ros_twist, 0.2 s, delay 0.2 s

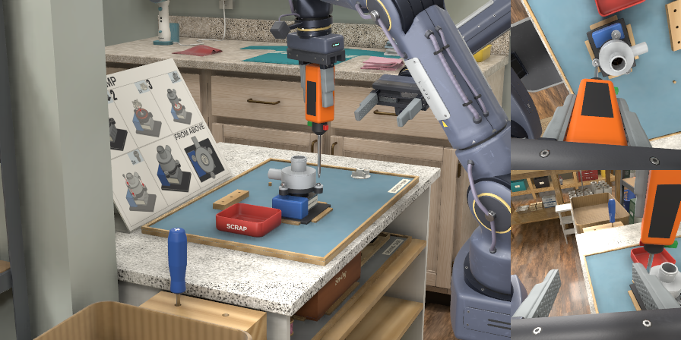R 359 -40 205, 16 93 -34, 99 -17 0, 80. L 462 22 242, -4 -9 -100, 90 -43 0, 42. Base. Camera -157 1469 546, 44 -85 -27, -89 -46 -1

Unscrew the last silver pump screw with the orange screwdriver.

right_twist: {linear: {x: 0.000, y: 0.000, z: 0.000}, angular: {x: 0.00, y: 0.00, z: 0.00}}
right_gripper: {position: 0.080}
left_twist: {linear: {x: 0.002, y: 0.001, z: -0.006}, angular: {x: 0.00, y: 0.00, z: 0.00}}
left_gripper: {position: 0.032}
cmd_vel: {linear: {x: 0.000, y: 0.000}, angular: {z: 0.00}}
